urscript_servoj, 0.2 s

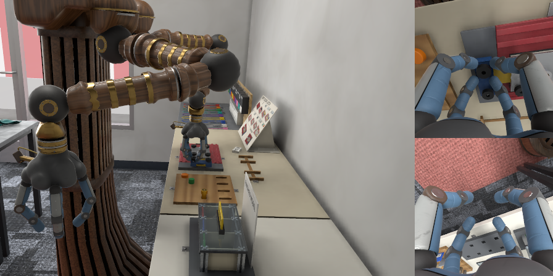R joints 37 87 103 122 100 81 0, 48 -721 198, 0 0 -100, 94 34 0, 60, tips 0 -40 179, 40 0 179, 0 40 179, -40 0 179. L joints 34 93 -137 138 -126 58 -120, 368 147 61, -1 1 -100, -60 80 1, 38, tips 0 29 178, 28 0 178, 0 -28 178, -29 0 178. Torso joints 463. Base. Camera 349 -1459 644, 5 96 -29, 100 -3 5
servoj([0.6489, 1.5122, 1.7976, 2.1253, 1.7436, 1.4149, -0.0038]) # right
rq_move(177) # right
set_thumb([0.000, -0.040, 0.179]) # right
set_index([0.040, 0.000, 0.179]) # right
set_middle([0.000, 0.040, 0.179]) # right
set_ring([-0.040, 0.000, 0.179]) # right
servoj([0.5926, 1.6289, -2.3941, 2.4035, -2.2029, 1.0109, -2.0919]) # left
rq_move(206) # left
set_thumb([0.000, 0.029, 0.178]) # left
set_index([0.028, 0.000, 0.178]) # left
set_middle([0.000, -0.028, 0.178]) # left
set_ring([-0.029, 0.000, 0.178]) # left
set_torso([0.463])
set_base([0.000, 0.000, 0.0000])

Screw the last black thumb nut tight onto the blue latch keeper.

set_thumb([0.000, -0.039, 0.179]) # right
servoj([0.6910, 1.5340, -2.3320, 2.4080, -2.2146, 1.1235, -1.7359]) # left
set_thumb([0.000, 0.029, 0.179]) # left
set_index([0.029, 0.000, 0.178]) # left
set_middle([0.000, -0.029, 0.179]) # left
set_base([0.000, 0.000, 0.0002])
